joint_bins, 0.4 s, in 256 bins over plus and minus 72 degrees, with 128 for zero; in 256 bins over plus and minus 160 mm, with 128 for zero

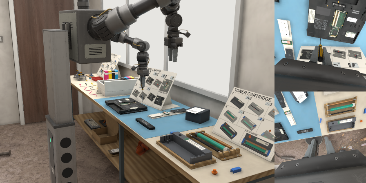R joints 128 40 -123 123 -69 20 -12, 449 -290 1242, 0 0 -100, -1 -100 0, 30. L joints 80 26 -104 77 -70 -5 136, 567 243 981, 0 0 -100, 10 100 0, 14. Torso joints 932. Base. Camera -498 -1609 1457, 47 85 -24, 88 -48 0

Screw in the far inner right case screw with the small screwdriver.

128 128 128 128 128 128 128 69 126 132 127 127 130 128 123 0 128 128 128 128
